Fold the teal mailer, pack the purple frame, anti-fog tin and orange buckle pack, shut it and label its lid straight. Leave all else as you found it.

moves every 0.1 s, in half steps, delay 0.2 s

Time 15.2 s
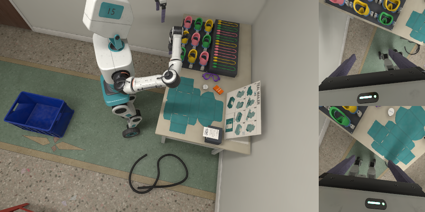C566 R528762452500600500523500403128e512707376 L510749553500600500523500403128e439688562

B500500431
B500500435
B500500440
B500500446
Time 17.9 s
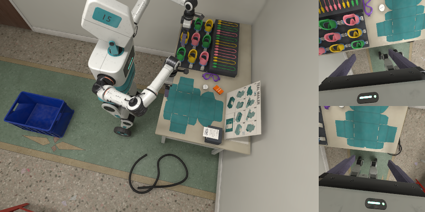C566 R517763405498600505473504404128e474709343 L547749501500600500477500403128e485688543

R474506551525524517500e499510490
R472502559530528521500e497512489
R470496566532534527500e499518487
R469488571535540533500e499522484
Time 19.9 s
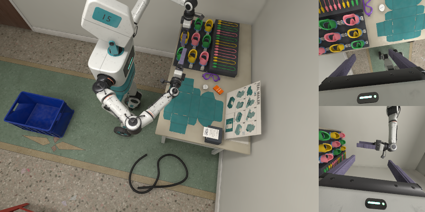C566 R547731440538488592523405479128e467736326 L547749501500600500477500403128e486688543

R562654410553550639500
R528662418549550632500e479530484
R493658431538546620500e482518487
R470636445525542602500
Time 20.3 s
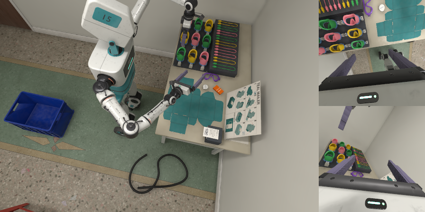C566 R564760421569514571572482433128e462743322 L547749501500600500477500403128e485688543

R451612459511534585500
R444586463501528569500e494506497
R439562465493524558500e496510499
R439546465489520548500e500504500
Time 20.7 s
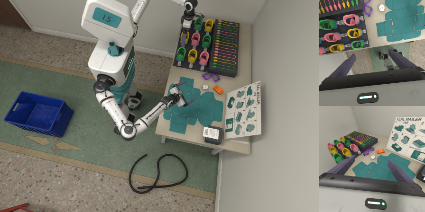C566 R556788409564554555540538417128e459746320 L547749501500600500477500403128e485688543

R442530462484516541500e499502499
R444518460482512535500e501502501
R444512457479512530500e503500503
R446506455479512527500e501502501
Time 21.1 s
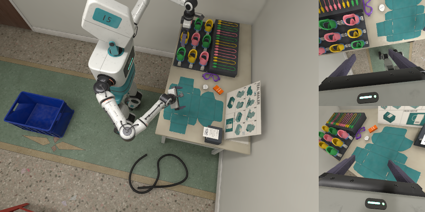C566 R543797401547578541513540409128e458747320 L548749501500600500477500403128e485688543

R449500455480512525500e503502503
R451498456480512523500e504498501
R452496457480510520500e504496501
R456492456482510518500e503502503
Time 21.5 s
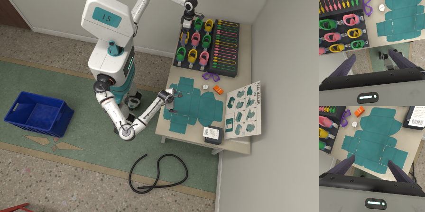C566 R531798392534591525497527404128e458747320 L547749501500600500477500403128e485688543

R459488459483510517500e503502503
R460492463484508516500e503504503
R466492466484508513500e503500503
R473490470487506510500e501500501
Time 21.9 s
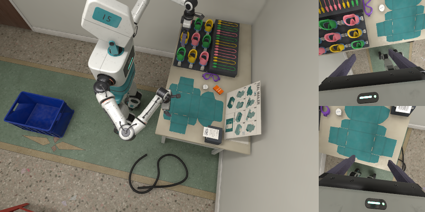C566 R521796382523597510486513402128e458747320 L547749501500600500477500403128e485688543

R476490476489506508500e503498500
R479492479491506508500e503498500
R484492484494504506500
R489494489496502504500
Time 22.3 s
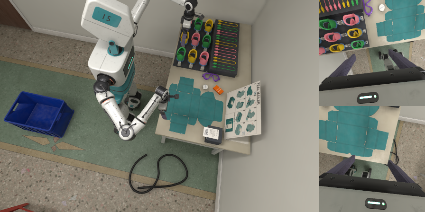C566 R515794376516599500481503402128e459747320 L547749501500600500477500403128e485689543

hold
R499500499
hold
hold
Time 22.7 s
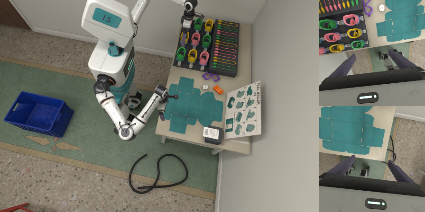C566 R513793374513599497479500402128e459746320 L547749501500600500477500403128e485689543

hold
L500500503
L500496511499498499500
L499492521497496497500
R500500500 L496490533497496497500
L493490541497494497500
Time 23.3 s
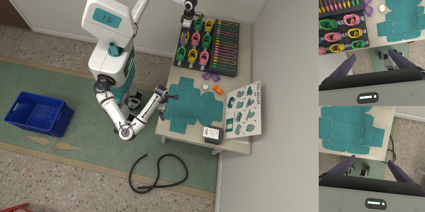C566 R513793374513599497479500402128e459746320 L547748503501600499478499402128e484689545

L491490548496492496500e470506535
Re501504501 L489490554494492494500
L487490558493492493500
L484496561490490493500e459528549
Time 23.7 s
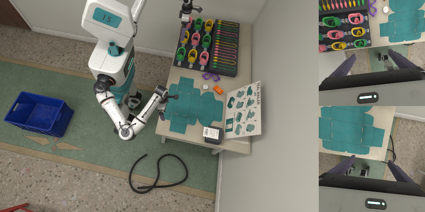C566 R513793374513599497479500402128e458747320 L545746514504600495483496402128e478692553

L480500559489492494500e457532551
L477508557487494496500e460544551
L477516551484496496500e462556549
L479522541484498496500e467564547
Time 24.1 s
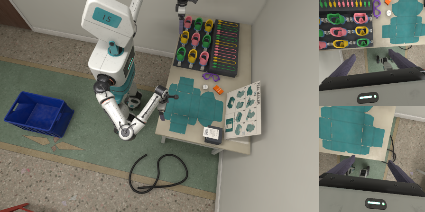C566 R513793374513599498479500402128e458747320 L541746527510599487489488401128e468700564

L480528528483500494500e474574542
L484534513482504496500e482580535
L489538497482508496500e493584527
L494538480482512496500e503590520
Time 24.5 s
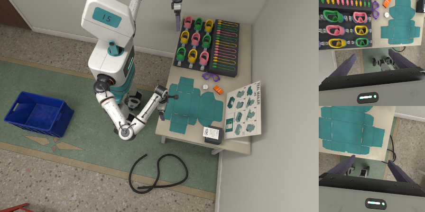C566 R513793374513599498479500402128e458746320 L537752533514595473488475404128e462717574

L499536462482518493500e521592510
L503538446483518494500e527588499
L504554436489510503500e540580492
Re501506501 L504574434496498516500e551570480
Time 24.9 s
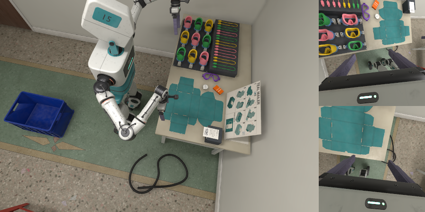C566 R513793374513599497479500402128e458746320 L537760525514590458475462411128e466737576

L504580428503494520500e554560475
L500576424507494518500e557548469
L497564418510496516500e558538465
L497554415511498511500e559532461
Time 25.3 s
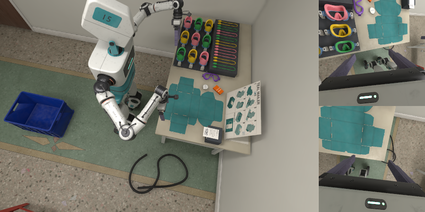C566 R513793374513599497479500402128e459747320 L537777510504591459482460410128e478751571

L496546417514500509500e561522456
L493538419516502504500e559510455
L492530424517502500500e554500458
L492524429517502497500e552498453
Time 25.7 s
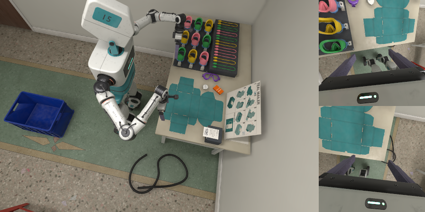C566 R513793374513599497479500402128e459747320 L536787491498595470485470406128e491756561

L492518438517502494500e548492455
L493514445516502490500e541486459
L492510452516504490500e537484460
L493506459514504489500e533484462
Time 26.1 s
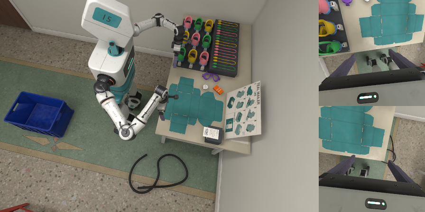C566 R513793374513599497479500402128e459747320 L535791477502599483483484403128e502754551

L496506467513502490500e527484468
L497504475510502490500e521482473
L497502480509502492500e517486477
L497502483507502493500e514490480
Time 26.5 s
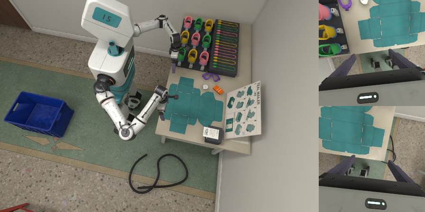C566 R513793374513599497479500402128e459747320 L534793470509599493480495402128e509750543

L500502489504500496500e510490484
L499500493503500497500e506494492
Le501498499
hold
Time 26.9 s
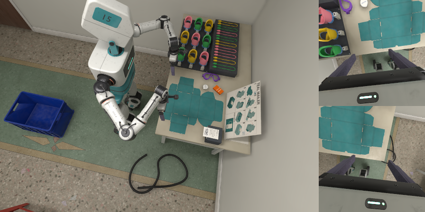C566 R513793374513599497479500402128e459747320 L533793467513599497479500402128e511748539

hold
R518526501500500500483 L517526492499500501483
R540554506500500503460 L535554482500500503460
R558580507499500504460 L551580472501500504460
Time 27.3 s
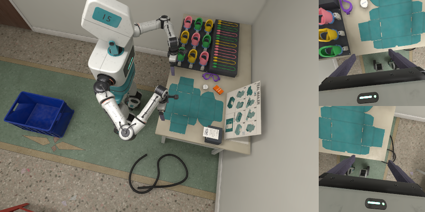C566 R515795374514599498479500402128e459748320 L534795466513599497479500402128e511749539

R569592510500500503460 L559594466501500504460
R572598510501500504460 L562600466500500503460
R572600510501502504460 L564600465500500503460e511532452
R572600510501502501460 L564600465500502503460
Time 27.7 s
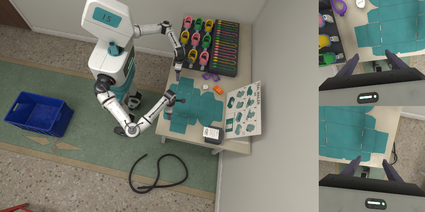C566 R529814376509600498479500402064e467756328 L547814459509600498479500402088e514757530

R572600510501500501460 L564598465500502503460
R568596509500500503475 L558596468500500503460
R558588507 L552586473499500501460
R535564504 L531564483500500500460
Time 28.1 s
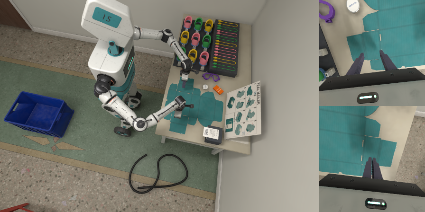C566 R544836378505600498478500402000e476764342 L560836452505600499479500402048e516764516

R513540501 L511540494500500497460
R503522500 L501524499500500497460
R500516500 L500516500499500499477
R494514503e497500494 L493514501
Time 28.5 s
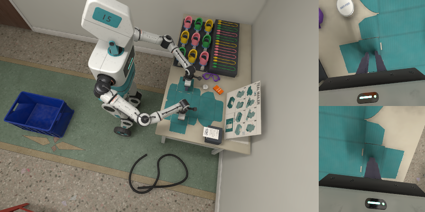C566 R548846379506600498478499402000e478768347 L564846450505600499479500402006e515768510

R484514504 L484514501
R472514506 L473516504
R462514507 L463516506
R460514506 L459516504
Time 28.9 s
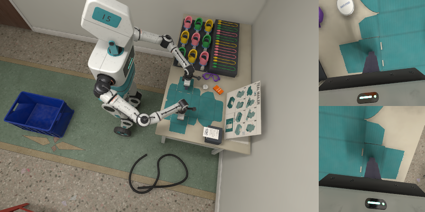C566 R547846379507600498478500402000e477767345 L562846450507600498479500402000e515769512

R460516506 L459516504e494504520
R460516506 L458516506
R460516506 L459516507
R459516504 L459516507
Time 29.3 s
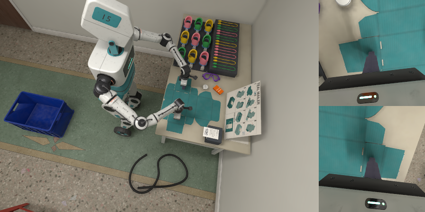C566 R540846380508600498478500402000e473768341 L555846451507600498479500402000e514769517

R460516506 L459516507
R465516504 L465516507
R472516503 L472516506
R480516503
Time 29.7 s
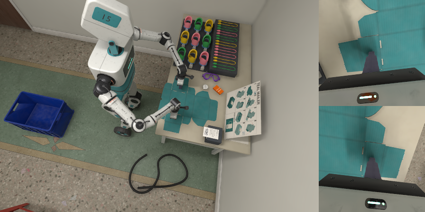C566 R534846381508600498478500402000e470769337 L549846452507600498479499402000e512770521

R486516500500498506500 L486516503
hold
R492514500
hold
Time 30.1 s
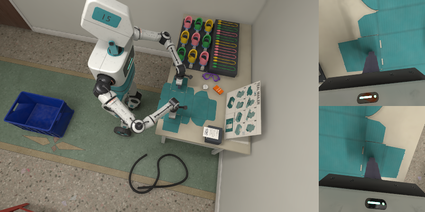C566 R533846382507600498479500402000e469769337 L548846452507600498479499402000e512770521

R484514501 L484516504
R479514501 L477516506
R475514503 L472516506501498504500
R476516501 L475516506
R482516501 L482516504
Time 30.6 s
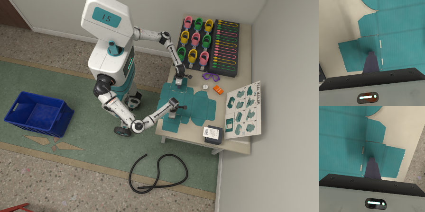C566 R531846382507600498479500402000e468770336 L546846453507600498479499402000e512770523

R487514501 L487514504
R490504501 L490498504
R492494500 L490480501501502504510
R496478499 L492460491500510500507
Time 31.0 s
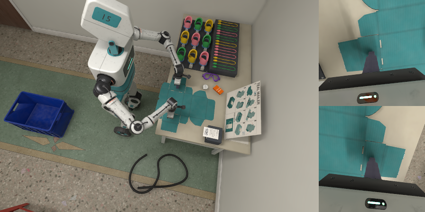C566 R529846382507600498479500402000e467770335 L544846453506600498479500402000e511770523

R501462496501500499500 L487450479499522499520
R504458493506502497500 L473464462497542500500e513480487
R509458486511502494500e483478472 L462482448497562500525
R516458473523502489500 L456490442497570497500
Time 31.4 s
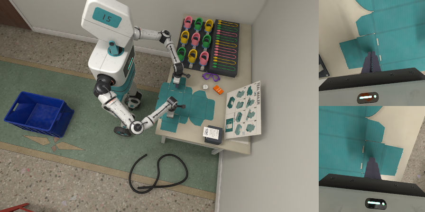C566 R528840382506600499479501402000e467768333 L541837450506600497467499405004e513767522

R523458463533504482500 L456490439497570497517
R524458459537506480500 L456492439496570499500
R526456458537506480500 L456492439496570499515
R527456456535504479500 L455492441496570499500
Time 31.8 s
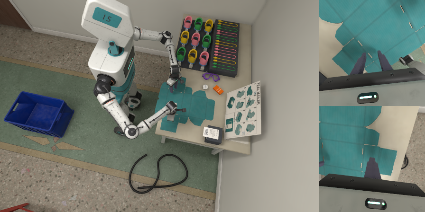C566 R532831375517597517478521405000e455764322 L531835437504600492424498435050e515766515

R527458456537504477500 L455490441496570499515
R526458458537506477500 L458490441496570499500
R526458458534506480500 L459492442497568497507e507488453
R520466466527504485500 L466494455497554497500
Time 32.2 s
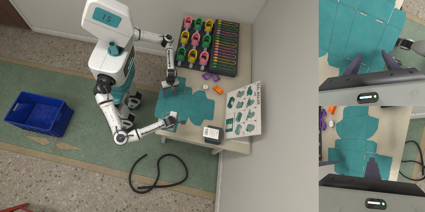C566 R538821366533585542480550416000e442764316 L522833424500599488402498483080e517765506

R514478477520504489500 L477496469496538499500
R509490489510502493500 L486498483497520500500
R504496496 L496500493500508500500
hold
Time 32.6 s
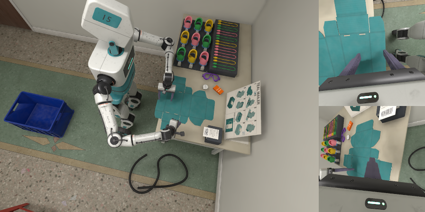C566 R542814359543571555484566427000e438765315 L515832415497599486402500519088e517764500

hold
R499500501
L500500500
R500500500503500500500 L499506496
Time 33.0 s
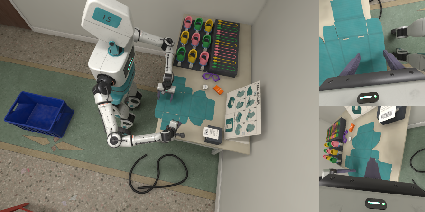C566 R542814359543571556484567427000e438765315 L515832415497599487402500521088e517764499

R506500500506502500500 L492538472499500496500
R511500500511504500500 L485570450497500492500
R516498499514504500500 L486564460
R517498500517506500500 L494540483499500496500
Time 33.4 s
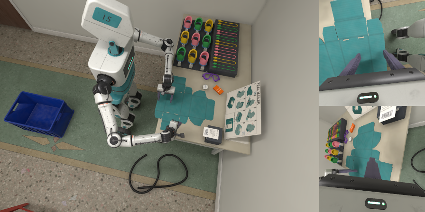C566 R543814359544569557484569429000e438766315 L514837411499599486402502521088e516768494

R520498503520506500500 L500520497497500492500
R521498501520506500500 L500508500496500484500
R520496500518506499500 L499502501496500476500
R518498501518506499500 L499502501494500472500
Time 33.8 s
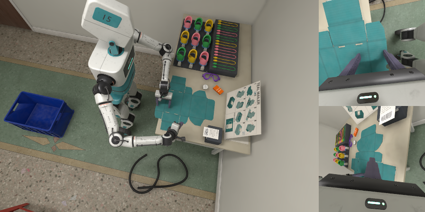C566 R547813359546561565481578440000e441769317 L513845407505599484403508521088e514770492

R520498500520506500500 L499502501494500472500
R520498500520506500500e514510511 L499502501494500472500
R521496501518506499500 L499502501494500472500
R520496500518506499500 L499500501494500475500
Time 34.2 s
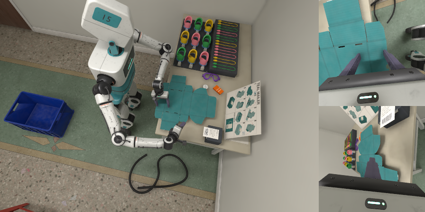C566 R551813359549551571479586453000e444773320 L512845407525595480406528520087e514771492

R520498500520506500500 L499500501494500475500e497504489
R520498500520506500500 L499500501494500472500
R521498501520506500500 L499500501494500472500
R521496501518508499500 L499500501494500472500
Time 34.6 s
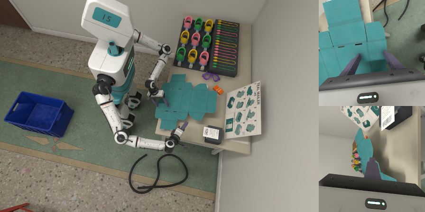C566 R555812359552540575478592467000e447776323 L512844407543587476414548519087e513773490

R520498500518506499500 L499500501494500472500
R520498500517506500500 L499500501496500473500
R517498500514506500500 L501500501496500479500
R511498500511504500500 L501500501496500484500
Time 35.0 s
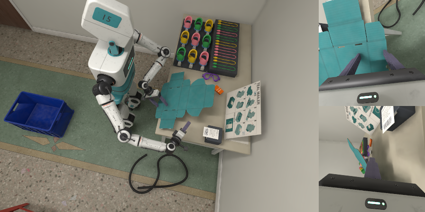C566 R560811360556528578477596482000e451779328 L511843407560575472426566516087e510776486

L503500500499500490500
R503498500
hold
hold
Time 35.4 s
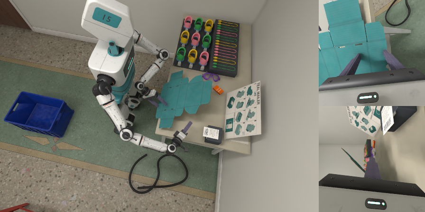C566 R562811360558523578477597489000e452780329 L511843407567568471433573515088e509778485

hold
R506502523503498500500
R510502547506496500500
R513502564507494499500
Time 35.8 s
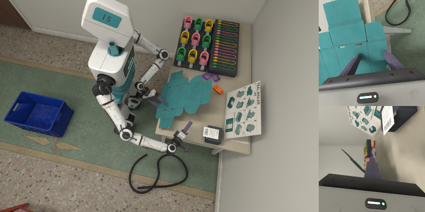C566 R562811360558523578477597489000e453780330 L511843407567568471433573515088e509778485

R514500571507494499500
R514500576508494500500e518510524
R514500576508494500500 L504502501
R515500575507492499500 L504504501500498500500
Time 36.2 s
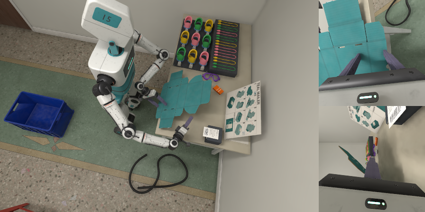C566 R565811375554518582478597493000e456783335 L511843407567568471433573515088e509778485

R515502572506492500500 L504506501501498504500
R513500561506494500500 L503508500501500507500
R510500547506496500500 L503510500501500507500
R506502525 L503512500500500511500
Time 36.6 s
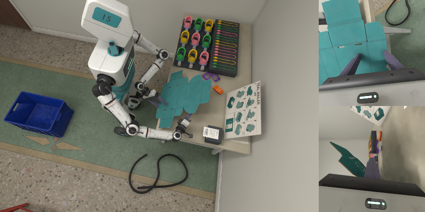C566 R568811391550514586478598497000e462785342 L511843407566570471431571515087e509777485

L504510501501502518500
L507512501501504527500
R500502500 L507514501501506533500
R494510500497496497500 L507514501499506535500e518476541
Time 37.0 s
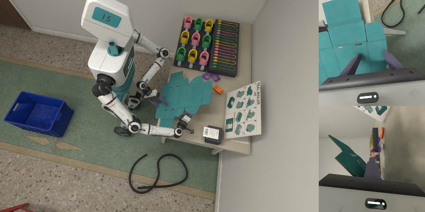C566 R569811396549512587478598499000e463786344 L511844407558576471424563516087e511775490

R489520500493492493500 L507516501499504535500
R486526503492490491500 L507518501500504537500
R484526504492490491500 L507518501500504537500
R483526506490490493500 L507518501500502537500
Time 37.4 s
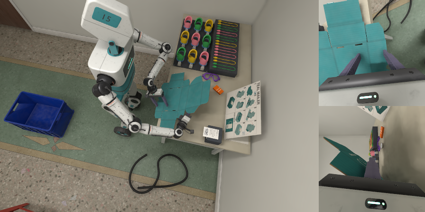C566 R567813396546513588482598495000e464786345 L511844407536588468412543519087e515770498

R484526504490490493500 L506518503500502537500
R484524504492492491500 L506518503500500537500
R484524504492492491500 L504518501501500535500
R486524503490490493500 L503516503501500535500
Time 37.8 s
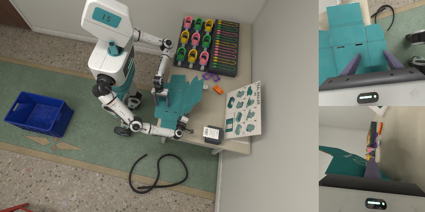C566 R563819397540516590489599488000e465786347 L511844407510594467404518521087e516768503

R486522503490490493500 L504514501500496534500
R487512501496494496500 L503510494487480530500
R487504501499496499500 L503506489474462523500e483528551
R490502501499496501500 L506508486466450517500
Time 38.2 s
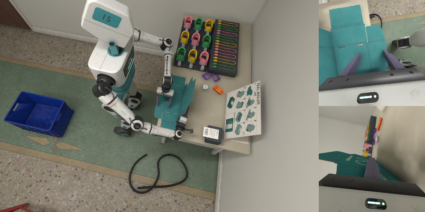C566 R560823397535519592496598481000e466786348 L512844407488593465402494519086e515769506

R490500501 L507510484465446513500
R490498501501498501500 L507512487466446506500
R492496500503496500500 L507514487466446500500
R493496501 L506514489466446497500
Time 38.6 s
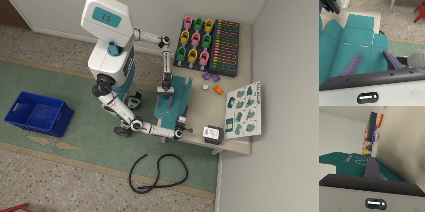C566 R557823398532519593496598481000e465786347 L513842403498579438402487486087e508779520

R492494503500498500500 L506514489467448496500
R490496501501496501500 L506514489470450493500
R490496501 L507514490472450489500
R492496503500498500500 L508514494476454490500
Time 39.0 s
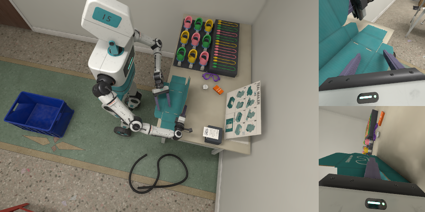C566 R555822398530518594496598482000e465786346 L515842400531558425412487454087e485800525

R490496501500496500500 L507514499482460493500
R493498501 L506516500489472497500
Re499496493 L501516501496486501500
hold
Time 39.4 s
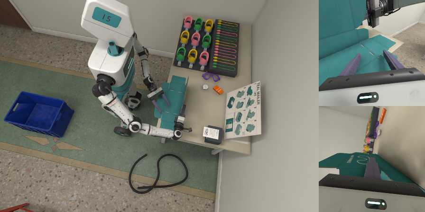C566 R553821399527518594496598482000e464786345 L517841398559540429428485432087e458814518

hold
R497500500
R490494501499498501500
R482486504497496503500
